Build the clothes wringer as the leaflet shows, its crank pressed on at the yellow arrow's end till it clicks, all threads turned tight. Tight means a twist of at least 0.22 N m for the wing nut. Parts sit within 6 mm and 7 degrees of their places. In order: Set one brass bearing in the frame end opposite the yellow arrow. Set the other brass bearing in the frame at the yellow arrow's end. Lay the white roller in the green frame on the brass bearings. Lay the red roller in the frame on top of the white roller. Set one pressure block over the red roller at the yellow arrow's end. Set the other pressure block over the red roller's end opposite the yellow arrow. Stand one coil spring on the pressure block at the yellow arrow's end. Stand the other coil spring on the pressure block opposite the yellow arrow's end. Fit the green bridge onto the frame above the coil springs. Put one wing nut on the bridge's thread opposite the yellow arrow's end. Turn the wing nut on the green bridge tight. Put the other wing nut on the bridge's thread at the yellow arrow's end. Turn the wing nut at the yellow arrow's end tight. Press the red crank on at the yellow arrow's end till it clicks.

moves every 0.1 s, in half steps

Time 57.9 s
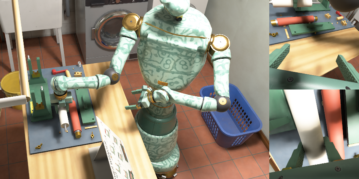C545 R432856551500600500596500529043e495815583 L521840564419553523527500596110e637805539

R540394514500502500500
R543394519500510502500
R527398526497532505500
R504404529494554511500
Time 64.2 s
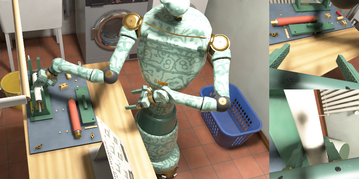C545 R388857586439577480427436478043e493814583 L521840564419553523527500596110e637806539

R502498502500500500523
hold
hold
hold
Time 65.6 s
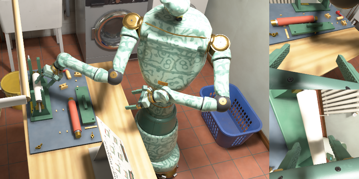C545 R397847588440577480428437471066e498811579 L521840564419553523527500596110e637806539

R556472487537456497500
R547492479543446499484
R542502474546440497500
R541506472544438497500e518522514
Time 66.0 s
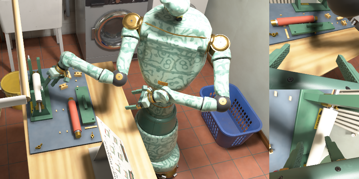C545 R406845584447583483444450433050e505813578 L521840564419553523527500596110e637806539

R539506471542436496500
R540508473540436496500
R539508471538436493500
R539506471536434493500
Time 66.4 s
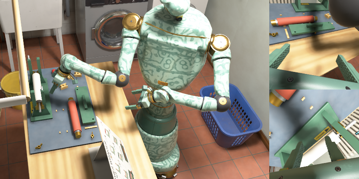C545 R414847578457589486482476405050e507816581 L521840564419553523527500596110e637805539

R538506473534434495500
R538506473532434494500
R538506473530432492500
R539506471528432491500
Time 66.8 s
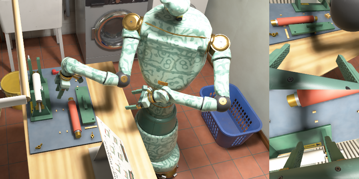C545 R423848572469594489535501406050e509818582 L521840564419553523527500596110e637805539

R539506471526430491500
R540506473524430491500
R540504473522430490500e499504504
R539504471520430490500
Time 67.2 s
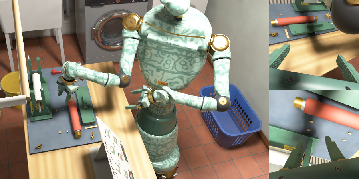C545 R431849566479598493577512437050e510819582 L521840564419553523527500596110e637805539

R538506473519430488500
R538506473517428487500
R538504473515428487500
R538504473513428486500
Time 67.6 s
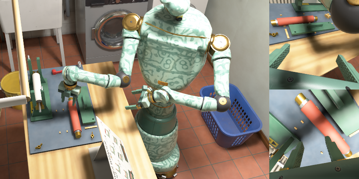C545 R439851560491600497599509485050e510818582 L521840564419553523527500596110e637805539

R538504473509430486500
R533504476507438487500
R528502481504452491500
R518502489503470495500
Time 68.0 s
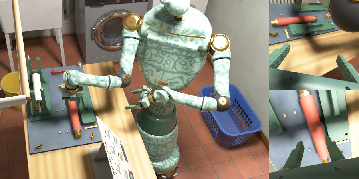C545 R445851555499600500597501523050e510817581 L521840564419553523527500596110e637805539

R509500496501486496500
hold
hold
hold
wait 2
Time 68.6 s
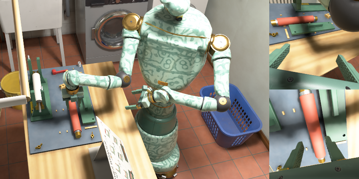C545 R446852555500600500596500529050e510817580 L521840564419553523527500596110e637805539

R498500502
hold
hold
hold
R502526500
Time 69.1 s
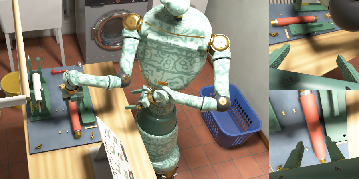C545 R445852555500600500596500529050e510817580 L521840564419553523527500596110e637805539

R504554501
R504574503
R502578502
R502574502500500502500e490538541
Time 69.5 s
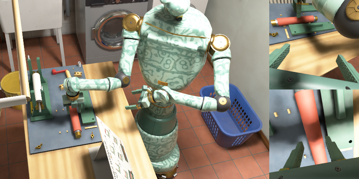C545 R446863555501600500596499529050e509823587 L521840564419553523527500596110e637805539

R502562500e490532537
R502546500
R500534500
R500518500
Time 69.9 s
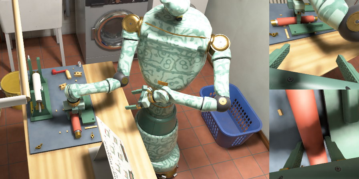C545 R446876555500600500596500529050e508828593 L521840564419553523527500596110e637805539

hold
hold
R502500502500500500460
R500500502500500500460
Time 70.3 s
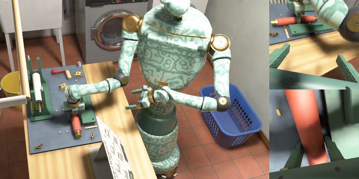C545 R446877555500600500596500529043e508829593 L521840564419553523527500596110e637805539

R500500500500500500460
R500498500500500500490
R500498500500500500490
R500498500500500500490
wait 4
R500474500
R500448500
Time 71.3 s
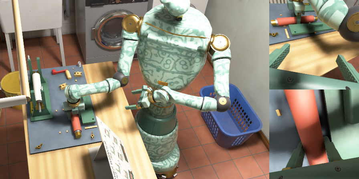C545 R446876555500600500596500529043e508828592 L521840564419553523527500596110e637806539

R500422500
R502406500
R500396500
R495394503
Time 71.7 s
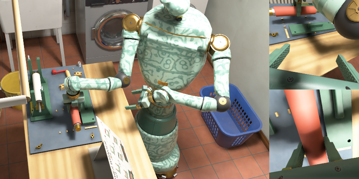C545 R446862555500600500596500529043e510821584 L521840564419553523527500596110e637805539

R482396517499500504500
R465400532498500508500
R452406545496500511500
R442412554495502513500
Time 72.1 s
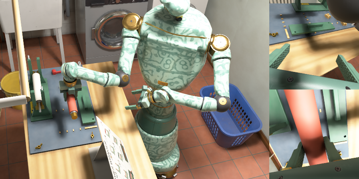C545 R440840560495600498595505530043e508813578 L521840564419553523527500596110e637805539

R439418559497502514500e460464484
R437422559497500514500e459456481
R437424559495500513500e454456485
R435426560495502515500e451458490
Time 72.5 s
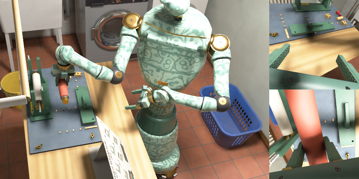C545 R427825572486599495594515529043e499805575 L521840564419553523527500596110e637806539

R428430561494502517500e443466501
R423436558496500520500e434476513
R412446551494500521500e429490526
R405460544493500523500e429502539
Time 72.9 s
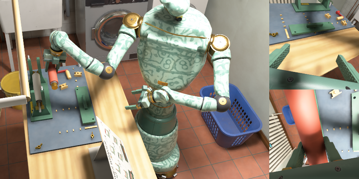C545 R411813584474596492592527528043e485800577 L521840564419553523527500596110e637806539

R400482529492502527500e437520550
R403504513492500527500e450536557
R423516499493500523500e465538550
R448518494494500517500e482532539
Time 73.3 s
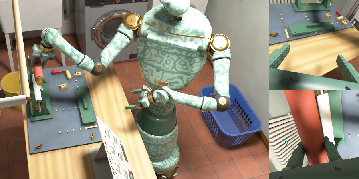C545 R391814588458590488586543526043e474805588 L520840564419553523527500596110e637806539

R477510493e494520521
R494498499e498508508
Re500502500
hold
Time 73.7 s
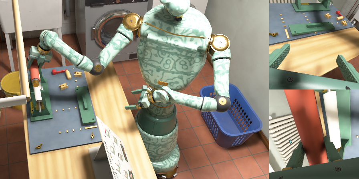C545 R388816587455588487584547526043e473808591 L521840564419553523527500596110e637806539

hold
R502512502500500502500
R502528502
R502532502500500502500
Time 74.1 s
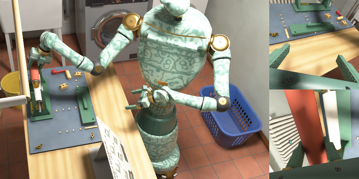C545 R388818587454588487584547526043e474810593 L521840564419553523527500596110e637806539

R502524502
R504520503
R504518503
R504516501
